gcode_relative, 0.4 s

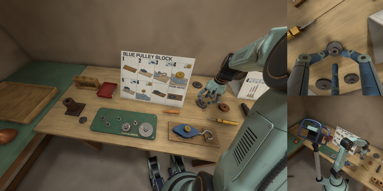R 361 -253 61, 0 0 -100, 98 22 0, 40, tips 0 -28 146, 24 14 147, -25 14 147. Base. Camera 66 196 557, 62 -12 -78, -19 -98 0

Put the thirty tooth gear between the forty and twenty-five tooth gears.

G91 G1 X-1.7 Y0.7 Z-28.0 A0.0 B0.0 C0.0 S40.3
